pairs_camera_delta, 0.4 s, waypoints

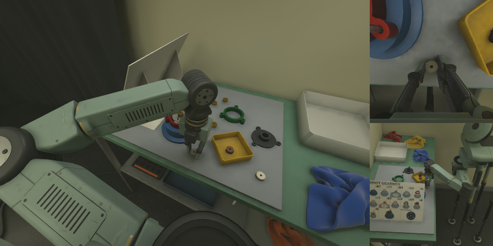R 32 95 506, 0 71 71, 92 28 -28, 23. Base. Head 18 45. Camera 458, 0 -71 -71

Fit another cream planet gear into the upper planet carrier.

position x=-9 y=-67 z=-46 rotation rx=+0.2 ry=+2.2 rz=+2.8 grip=-8 | base forward=+0 left=+0 turn_left=+0.0 | head pan=-0.1 tilt=+0.0
